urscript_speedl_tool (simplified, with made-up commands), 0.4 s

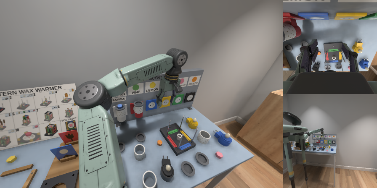R 140 314 449, -4 100 8, 95 1 30, 72. Base. Camera 499, 0 51 86, 100 0 0

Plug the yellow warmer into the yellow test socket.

speedl(in_tool([-0.062, 0.199, 0.072, -0.01, 0.06, 0.03]), a=5)
rq_move(101)
set_base([0.000, 0.000, 0.000])
